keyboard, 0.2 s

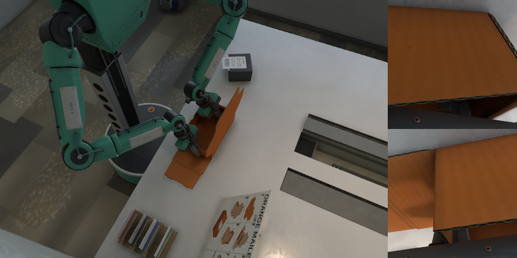R -19 1200 587, 43 87 -23, 48 0 88, 2. L 86 1194 764, 55 83 -8, 48 -24 84, 0. Base. Camera 1218, -3 86 51, 100 3 0

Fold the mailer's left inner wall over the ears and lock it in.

R> w1 x2 L> a4 r7 q1 j7
